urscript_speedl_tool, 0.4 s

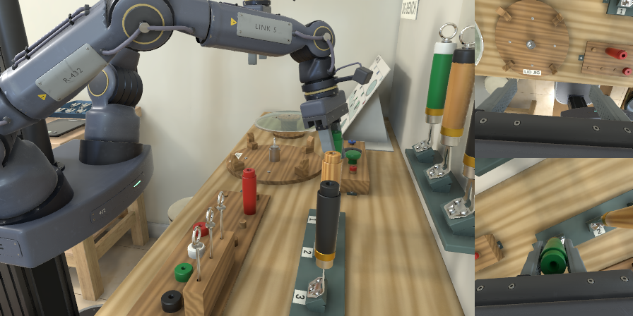R 188 266 676, 23 96 -16, -58 0 -81, 31. L 50 101 957, 0 100 0, -27 0 -96, 110. Base. Camera 421, -1 37 93, 100 3 0

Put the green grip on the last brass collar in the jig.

speedl(in_tool([0.000, 0.000, 0.001, 0.00, 0.00, 0.00]), a=5) # right
rq_move(154) # right
speedl(in_tool([0.000, 0.000, 0.000, 0.00, 0.00, 0.00]), a=5) # left
rq_move(0) # left
set_base([0.000, 0.000, 0.000])
